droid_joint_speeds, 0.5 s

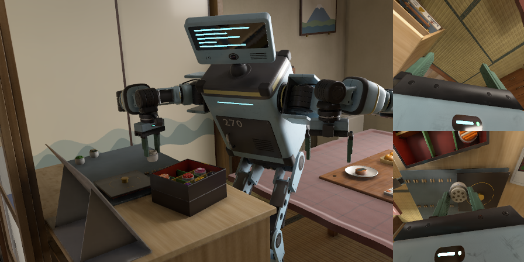R joints 121 39 -79 105 -87 101 -16, 501 -177 158, -1 -1 -100, 99 -14 -1, 43. L joints 147 92 -98 125 -81 105 -132, 355 446 188, 0 1 -100, -25 97 0, 110. Torso joints 337. Base. Camera 1525 824 613, -77 -59 -26, -59 80 -6

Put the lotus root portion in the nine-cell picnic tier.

[0.02, -0.53, -0.02, -0.25, -0.03, 0.00, 0.25, 0.65, 0.00, 0.00, 0.00, 0.00, 0.00, 0.00, 0.00, 0.00, -0.001, 0.000, 0.000, 0.000]
